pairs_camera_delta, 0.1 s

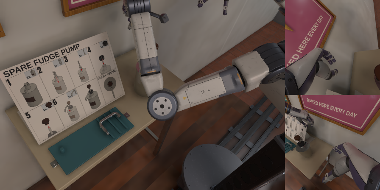R 306 -380 950, -31 87 38, -84 -44 33, 96, tips 15 -12 123, 21 106 124, 4 106 125, -13 107 122, -28 104 102. L -48 -296 894, -33 36 87, -18 88 -44, 24, tips 15 -28 125, 23 -67 125, 6 -66 125, -10 -40 66, -22 -39 60. Base. Camera 796, 13 -64 -76

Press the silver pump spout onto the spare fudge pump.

R: position x=+0 y=+1 z=+0 | L: position x=-45 y=+62 z=-5 rotation rx=+1.4 ry=-4.3 rz=-11.3 grip=+1 thumb thumb_x=+0 thumb_y=+0 thumb_z=-1 index index_x=+1 index_y=-1 index_z=+0 middle middle_x=+0 middle_y=+0 middle_z=+0 ring ring_x=+0 ring_y=+0 ring_z=-1 little little_x=+0 little_y=-1 little_z=+0 | base forward=+0 left=+0 turn_left=+0.0
